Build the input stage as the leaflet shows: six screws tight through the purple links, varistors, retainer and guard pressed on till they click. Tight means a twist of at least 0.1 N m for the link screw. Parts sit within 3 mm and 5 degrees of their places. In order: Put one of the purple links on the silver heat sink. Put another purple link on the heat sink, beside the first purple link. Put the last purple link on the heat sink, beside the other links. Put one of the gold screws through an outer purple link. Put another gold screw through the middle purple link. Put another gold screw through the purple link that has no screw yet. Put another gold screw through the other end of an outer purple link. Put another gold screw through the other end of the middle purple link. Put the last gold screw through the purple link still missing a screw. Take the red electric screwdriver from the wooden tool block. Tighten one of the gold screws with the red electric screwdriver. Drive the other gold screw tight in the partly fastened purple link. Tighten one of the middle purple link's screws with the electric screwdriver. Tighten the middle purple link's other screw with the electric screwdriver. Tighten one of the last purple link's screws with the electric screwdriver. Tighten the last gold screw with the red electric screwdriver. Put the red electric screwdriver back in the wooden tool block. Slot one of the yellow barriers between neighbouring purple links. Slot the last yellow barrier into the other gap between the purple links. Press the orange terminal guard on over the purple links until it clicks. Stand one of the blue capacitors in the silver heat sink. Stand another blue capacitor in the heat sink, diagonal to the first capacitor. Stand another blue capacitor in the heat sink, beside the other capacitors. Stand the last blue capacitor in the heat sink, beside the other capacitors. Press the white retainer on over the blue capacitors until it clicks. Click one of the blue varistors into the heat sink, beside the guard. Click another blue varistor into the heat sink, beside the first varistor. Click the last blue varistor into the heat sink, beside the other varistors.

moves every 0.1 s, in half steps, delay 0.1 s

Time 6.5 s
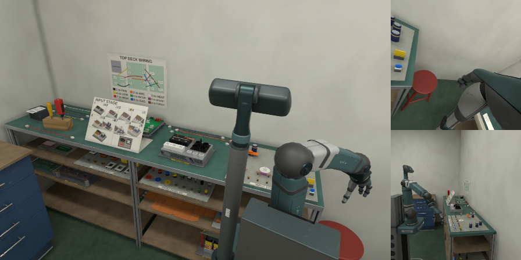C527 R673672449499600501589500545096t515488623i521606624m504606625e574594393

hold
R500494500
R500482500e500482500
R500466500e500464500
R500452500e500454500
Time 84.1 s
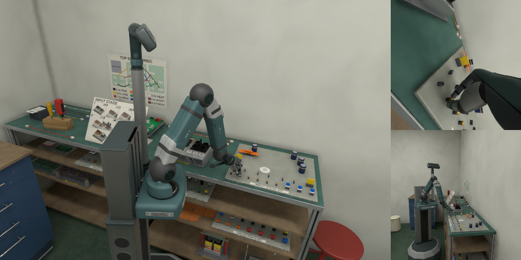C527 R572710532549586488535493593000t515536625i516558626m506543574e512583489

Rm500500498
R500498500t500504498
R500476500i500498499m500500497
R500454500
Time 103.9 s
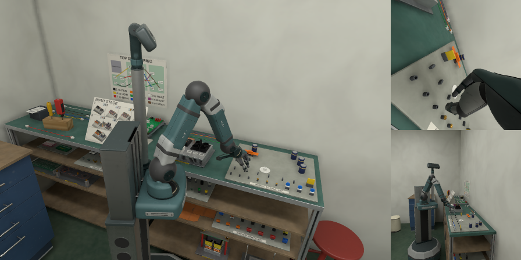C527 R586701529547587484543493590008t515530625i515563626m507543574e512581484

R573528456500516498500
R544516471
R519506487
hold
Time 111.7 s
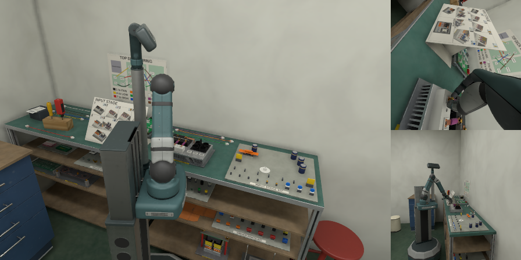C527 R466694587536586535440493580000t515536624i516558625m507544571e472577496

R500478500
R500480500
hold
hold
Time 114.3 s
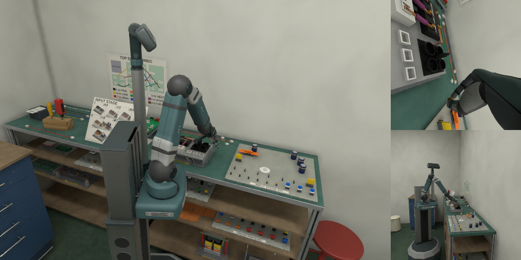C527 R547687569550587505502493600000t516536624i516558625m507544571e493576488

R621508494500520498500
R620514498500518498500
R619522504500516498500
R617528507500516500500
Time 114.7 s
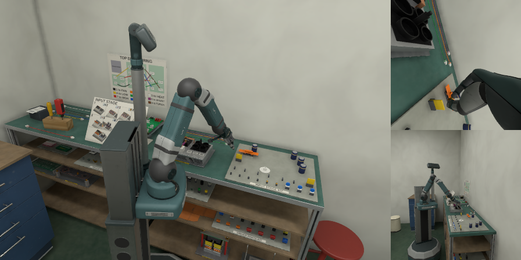C527 R571688568550586498516493598000t516536624i516558625m507544571e504582494

R614532511500514500500
R612534510500512498500
R612536508500512498500
R613536506500512498500
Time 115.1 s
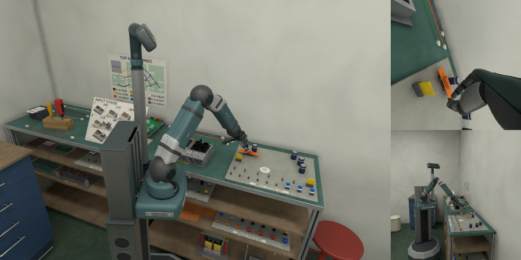C527 R593695570550586493525493597000t516536624i516558625m507544571e517592500

R613536502500512498500
R610534500500512498500
R598530498500510498500
R580526496500508498500
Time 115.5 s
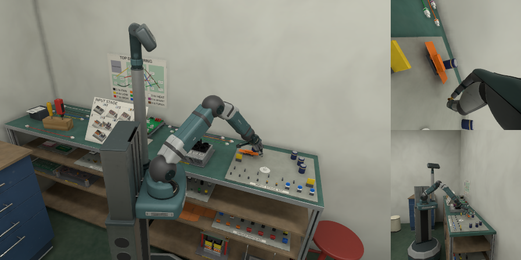C527 R616702570549587489533494594000t516536624i516558625m507544571e530605504

R547516496
hold
hold
R500500500
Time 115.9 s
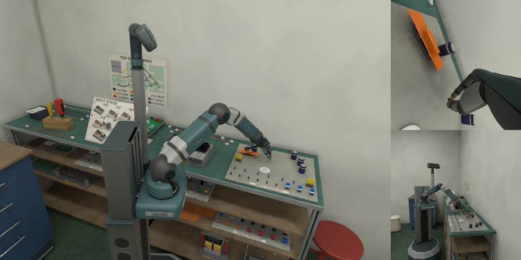C527 R624704570549586487536493593000t516536624i516558625m507544571e533609504

hold
hold
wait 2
R466484508500496500500
R430466516500492500500
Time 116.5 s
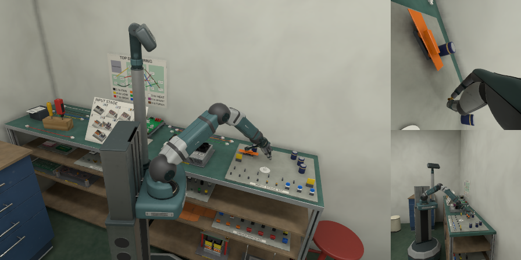C527 R624705570549586487536493593000t516536624i516558625m507544571e532608504

R403452519500488500500
R397450516500488500500
R396450513500486500500
R392448511500486500500
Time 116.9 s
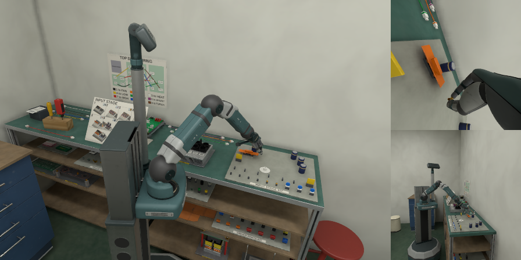C527 R605695574551586492527493596000t516536624i516558625m507544571e520595502

R391450508500486500500
R391452508500484502500
R389460508498484502500
R384468509498482502500
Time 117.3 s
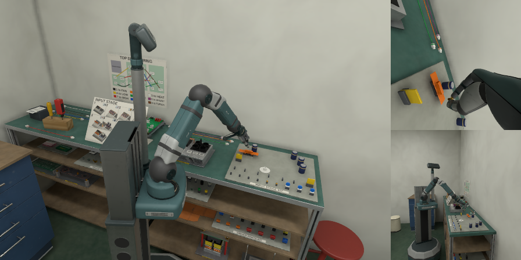C527 R583685575552586497517493598000t516536624i516558625m507544571e506584496

R380480511500480500500
R380488513500480500500
R379494515500480500500
R379498515500478502500
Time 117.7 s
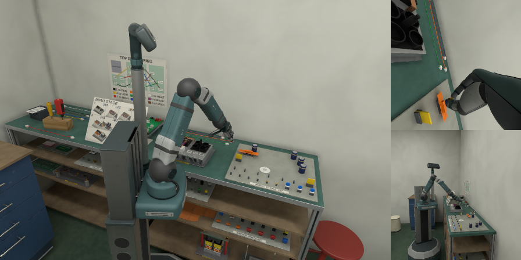C527 R559682577552585504504493600000t516536624i516558625m507544571e496578491

R377500514500476500500
R378500512500476500500
R377500514500476500500
R377502514498474502500
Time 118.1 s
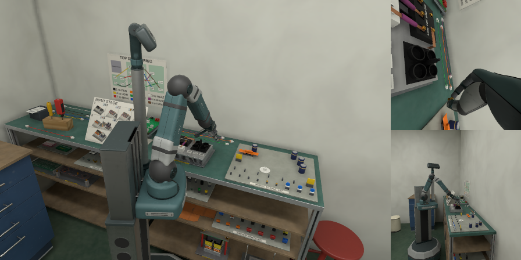C527 R536681580551585513487493599000t516536624i516558625m507544571e488575488

R377504516498474502500
R375506516500472500500
R377508518500472500500
R377512518500472500500
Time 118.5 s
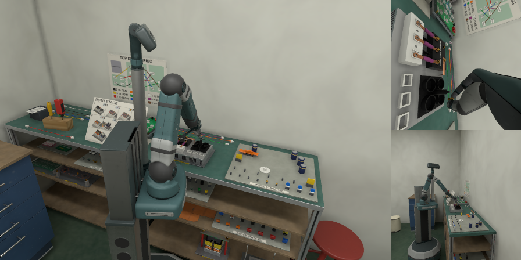C527 R512682583549585522469494595000t516536624i516558625m507544571e482574486

R377514518500472502500
R375516516500472500500
R376516510500472500500
R377516506502472500500
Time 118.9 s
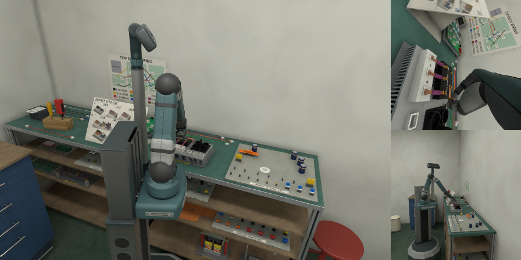C527 R488685586544585530452494587000t516536624i516558625m507544571e477574489

R386520501502476502500
R403524496500480502500
R438530497500486502500
R470530499
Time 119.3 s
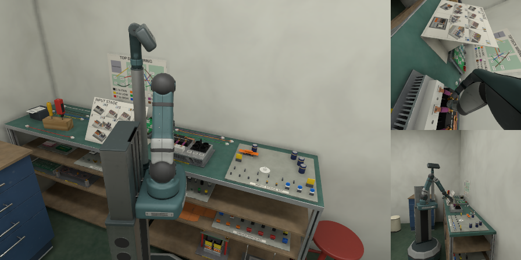C527 R468689586539585537438494579000t516536624i516558625m507544571e473576492

R490522500
hold
hold
hold
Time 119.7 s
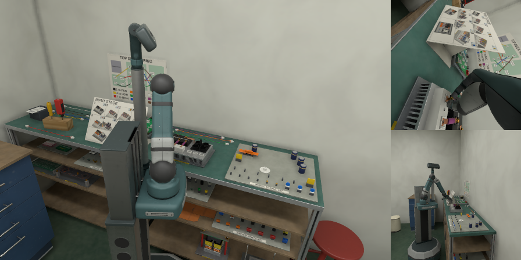C527 R466693587538585538438493578000t516536624i516558625m507544571e472577495

R500500500
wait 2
R500500500
R500502502
R500504502
R500504500
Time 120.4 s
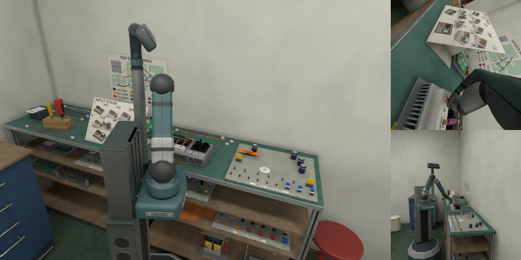C527 R466693587538585538438493578000t516536624i516558625m507544571e472577495

R500504498
R500506498
hold
hold
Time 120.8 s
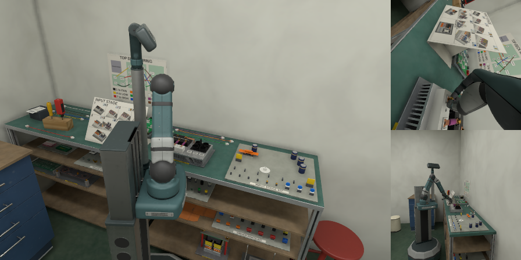C527 R466694587538585538437493578000t515536624i516558625m507544571e472577496

hold
hold
hold
hold
Rt500501500i501498500
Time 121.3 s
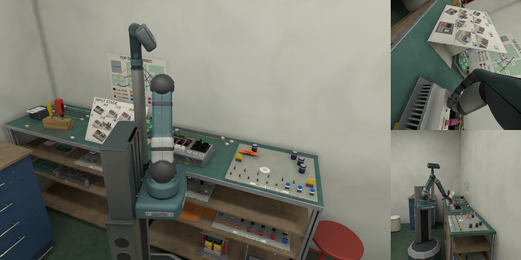C527 R466694587538585538437493578000t515536624i516558625m507544571e472577496

Rt501500500i500499500
Rt500498500i500502500
Rt500496500i499504500
hold
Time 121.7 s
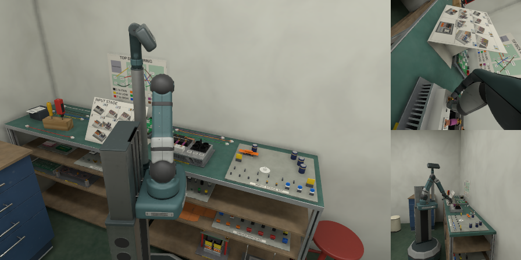C527 R466694587538585538437493578002t515534624i516560625m507543571e472577496

hold
hold
Rt500499500m500500501
Rm500500502
Rt500499500i500501500
Rm499500502
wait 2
R509480496500502500500t500499500i500501500m500500501
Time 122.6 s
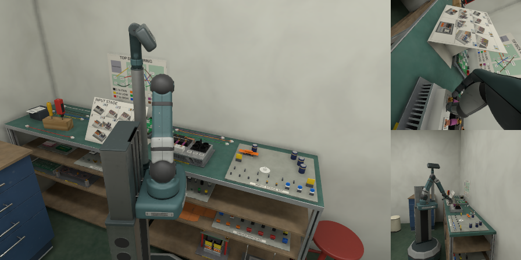C527 R466694587538585538437493578007t515531624i515563626m506543574e472577496

R522464490500504500500
R553470477500512500500
R581488466500520500500
R602498464500524500500
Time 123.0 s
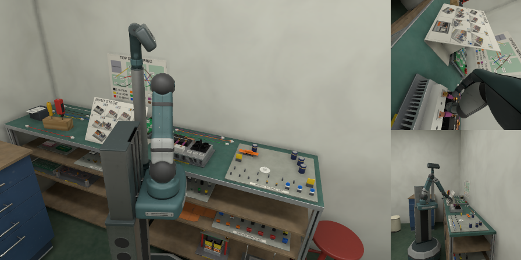C527 R473690583540585535442493581008t515530624i515564626m506543574e475574489

R610500463500526500500
R614500468498528500500
R615500472498530500500
R615500470500530500500
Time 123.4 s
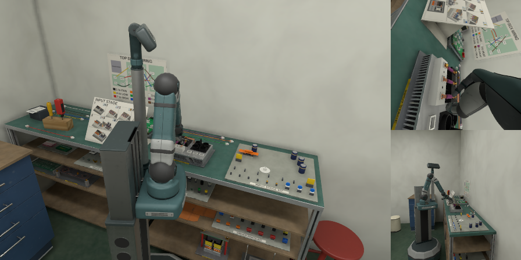C527 R494689577545585527458493590008t515530624i515564626m506543574e479573486

R614500464500530500500
R613500460500530500500
R612500455498530500500
R609500449498528498500
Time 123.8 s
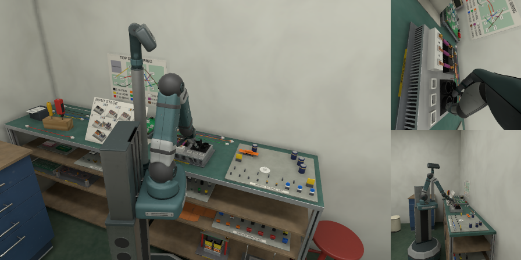C527 R516690569549586518477493597008t515530624i515564626m506543574e484573483

R608500444500528498500
R606500442500530500500
R607500440500530500500
R607500440500530500500
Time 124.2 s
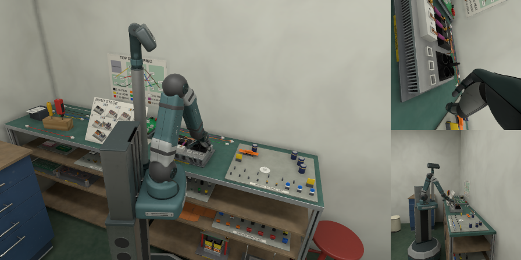C527 R536689559551586508497493600008t515530624i515564626m506543574e488573481

R605500438500530500500
R605502438498530500500
R605506440498528500500
R606512442500528498500
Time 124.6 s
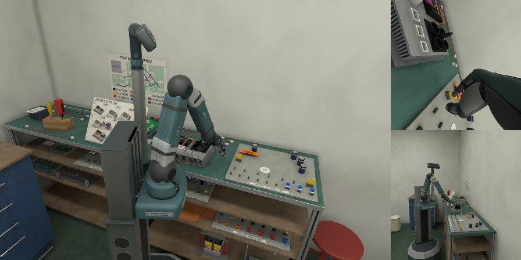C527 R556690547551586497517493598008t515530624i515564626m506543574e494574480

R608518444500526498500
R607524448500524500500
R606530452500524500500
R604532452500522500500
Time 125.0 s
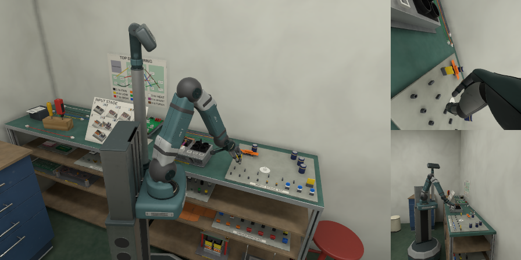C527 R576694537549586488534493594008t515530624i515564626m506543574e505578483

R603534450500520500500
R601534447500520498500
R598534445500520498500
R585530446500518500500
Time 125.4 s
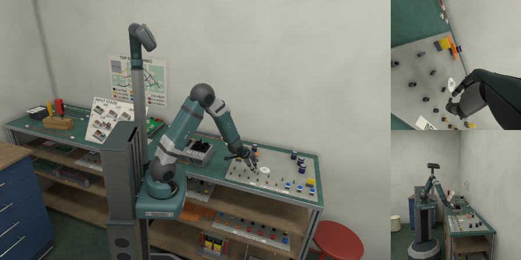C527 R596701527547586481548493588008t515530624i515564626m506543574e518585484

R567524453500514500500
R540514471500508498500
R517506487
hold
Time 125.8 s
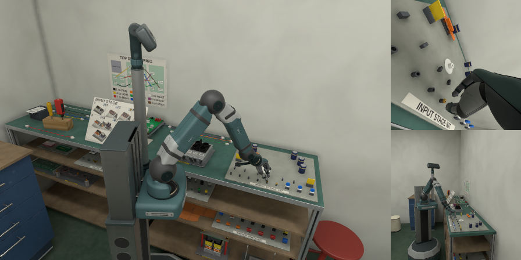C527 R608705520545586478555493583008t515530624i515564626m506543574e524588483

hold
hold
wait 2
R498510500
R498520502
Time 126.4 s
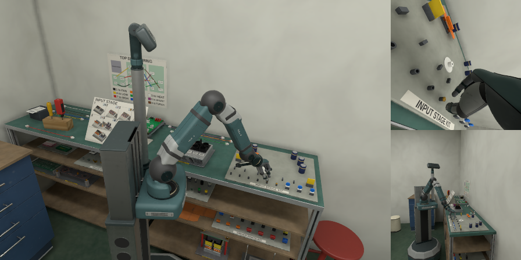C527 R608705519545586478555493583008t515530624i515564626m506543574e524589483

R498526502
R500522500
R500514500
hold
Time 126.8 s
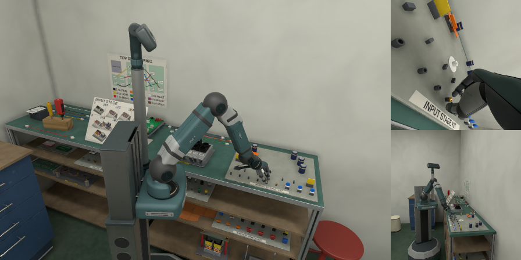C527 R608710519545586478555493583008t515530624i515564626m506543574e526591485

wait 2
Rt500505500i500494500
hold
Ri500494500
Rt500504500i501493500
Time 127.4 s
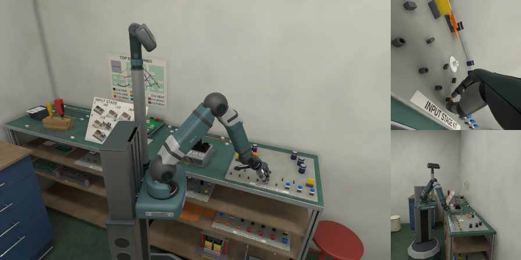C527 R607710520545586478555493583002t515534624i516559626m506543574e527591485

Rt500504500i501493500
Rt500502499i501496498m500500499
Rm500500498
Rm500500497
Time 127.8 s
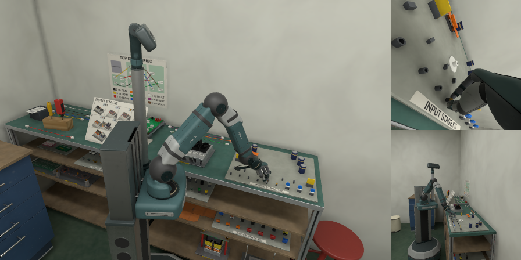C527 R607710520545586478555493583001t515534625i516556626m506543574e527591485

Ri500498499
hold
hold
R500474498
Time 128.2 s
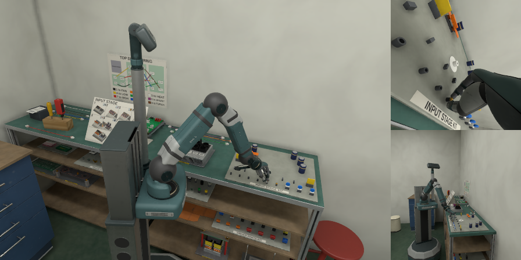C527 R607710520545586478555493583001t515534624i516557626m506544571e527591485

R500452498
R498458500
hold
R502498500
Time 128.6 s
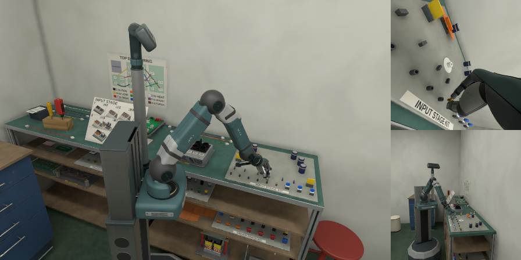C527 R607703519546586478555493583001t515534624i516557625m506544571e523587483

hold
R496496501
R470488519500494500500
R442478538500488500500
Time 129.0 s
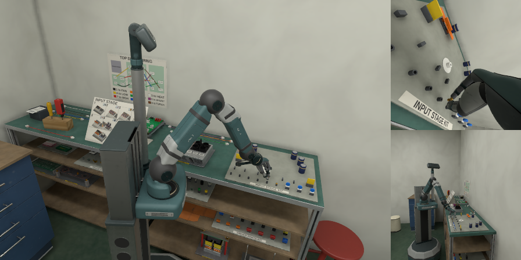C527 R607703520545586478555493583001t515534624i516557625m506544571e521586483

R418466550500482500500
R407464552500480500500
R402462549500480502500
R398462546500480502500
